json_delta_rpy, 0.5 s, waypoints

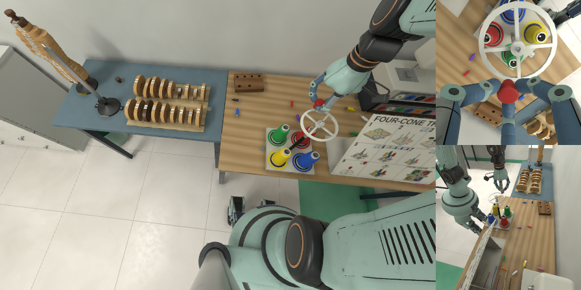R 367 -61 316, 1 0 -100, -25 97 0, 22, tips 0 -19 145, 16 9 145, -17 10 145. Base. Camera 29 216 740, 36 4 -93, 11 -99 0

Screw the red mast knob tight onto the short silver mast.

{"arm": {"position": {"x": -45.2, "y": -22.5, "z": 11.5}, "rotation": {"roll": -0.2, "pitch": 0.5, "yaw": 0.0}, "grip": 0.05, "thumb": {"thumb_x": 0.0, "thumb_y": 10.3, "thumb_z": -4.4}, "index": {"index_x": -13.3, "index_y": -7.9, "index_z": -7.2}, "middle": {"middle_x": 13.3, "middle_y": -8.1, "middle_z": -7.1}}, "base": {"forward": 0.1, "left": 0.0, "turn_left": 0.0}}
